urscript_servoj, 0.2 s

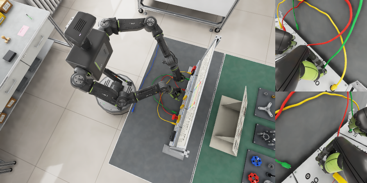R joints 60 0 -47 55 24 -63 -70, 704 -37 76, 71 -43 -56, 13 86 -50, 0, tips 10 44 121, 21 47 125, 7 44 68, -10 41 61, -21 40 55. L joints 90 27 -111 72 70 -30 -52, 690 151 71, 75 33 -58, -6 90 43, 0, tips 15 -38 125, 16 -53 126, 6 -44 68, -9 -40 60, -21 -40 54. Torso joints 440. Base. Camera 605 -412 1290, -17 26 -95, 93 36 -7
servoj([1.0556, 0.0049, -0.8232, 0.9645, 0.4171, -1.1024, -1.2274]) # right
rq_move(255) # right
set_thumb([0.010, 0.044, 0.121]) # right
set_index([0.021, 0.047, 0.125]) # right
set_middle([0.007, 0.044, 0.068]) # right
set_ring([-0.010, 0.041, 0.061]) # right
set_little([-0.021, 0.040, 0.055]) # right
servoj([1.5673, 0.4797, -1.9396, 1.2495, 1.2226, -0.5322, -0.9117]) # left
rq_move(255) # left
set_thumb([0.015, -0.038, 0.125]) # left
set_index([0.016, -0.053, 0.126]) # left
set_middle([0.006, -0.044, 0.068]) # left
set_ring([-0.009, -0.040, 0.060]) # left
set_little([-0.021, -0.040, 0.054]) # left
set_torso([0.440])
set_base([0.000, 0.000, 0.0000])

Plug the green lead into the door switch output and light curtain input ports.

servoj([1.0583, 0.0016, -0.8226, 0.9528, 0.4193, -1.0968, -1.2313]) # right
set_thumb([0.012, 0.044, 0.122]) # right
set_index([0.021, 0.048, 0.125]) # right
set_little([-0.021, 0.040, 0.056]) # right
servoj([1.5610, 0.4597, -1.9304, 1.1935, 1.2792, -0.5254, -0.9796]) # left
set_thumb([0.015, -0.048, 0.122]) # left
set_index([0.017, -0.044, 0.123]) # left
set_ring([-0.010, -0.041, 0.061]) # left
set_little([-0.021, -0.040, 0.055]) # left
set_base([0.000, 0.000, 0.0003])
